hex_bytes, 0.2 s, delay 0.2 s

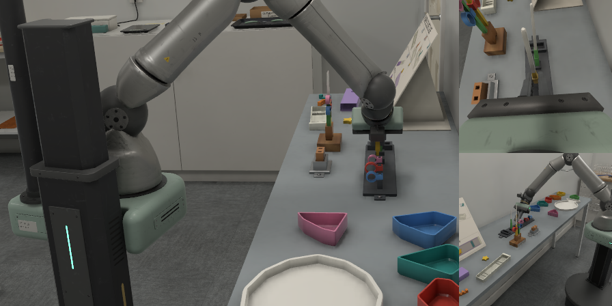R 317 515 1579, 14 71 69, 98 0 -20, 10. Base. Camera 582, -2 31 95, 100 7 0

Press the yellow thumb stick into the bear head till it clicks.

84762A78C800800800FEF800800800
